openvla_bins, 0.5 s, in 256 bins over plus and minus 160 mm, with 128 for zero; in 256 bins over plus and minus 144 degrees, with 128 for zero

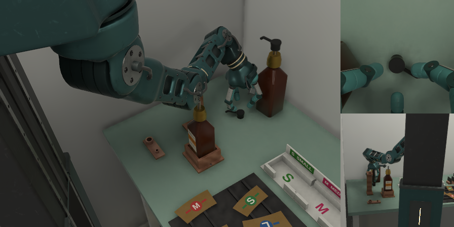R 231 -35 1193, 10 72 68, -94 -15 30, 42, tips 0 -29 152, 25 15 152, -26 15 152. Base. Camera 872, -11 -72 -68

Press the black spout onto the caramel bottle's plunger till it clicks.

131 131 129 128 128 128 73 128 128 128 128 128 128 128 128 128 128 128 128
